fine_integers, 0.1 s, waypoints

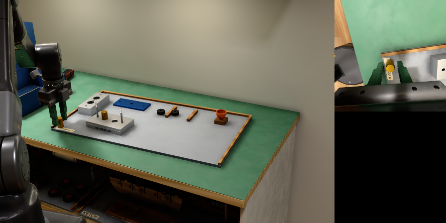R 601 193 38, 0 0 -100, 98 -20 0, 33. Camera -561 -582 720, 85 29 -44, 30 -95 -4
60112,19324,3802,-24331,-19872,-59,3313

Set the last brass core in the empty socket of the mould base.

60122,19326,3866,-24351,-19910,-31,1413
